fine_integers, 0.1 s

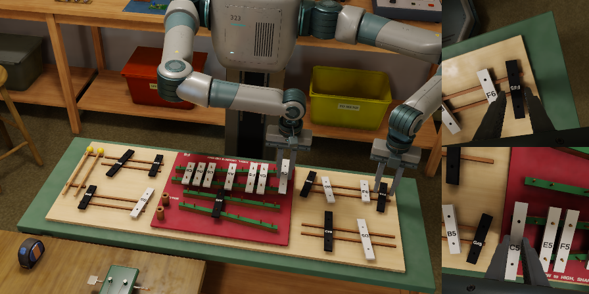R 521 166 890, 0 0 -100, 0 -100 0, 21. L 518 468 876, 0 0 -100, 16 99 0, 35. Base. Camera 1650 160 1909, -76 -13 -64, -18 98 1
52058,16580,89012,31401,-36,-32,2137,51759,46781,87627,-2598,-31308,32,3522,0,0,0

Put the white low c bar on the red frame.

51997,16529,88003,31402,-37,-33,21,51647,46856,85887,-2565,-31247,16,3522,-10,23,0
